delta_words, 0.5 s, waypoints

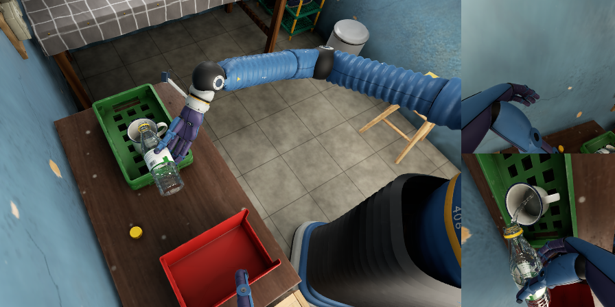R -128 648 346, -47 2 -88, -2 100 3, 60, tips 15 4 145, 23 78 143, 6 78 142, -10 73 137. L -14 379 -1, -43 58 70, 86 3 50, 116, tips 15 27 139, 23 -111 142, 6 -111 142, -11 -111 137. Camera 1595, 7 87 48, 100 -8 0

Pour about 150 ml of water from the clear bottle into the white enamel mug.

R up 1 tipnear 2 tipright 1 close 14t501524502i499482496m500490497r500497499 L near 1
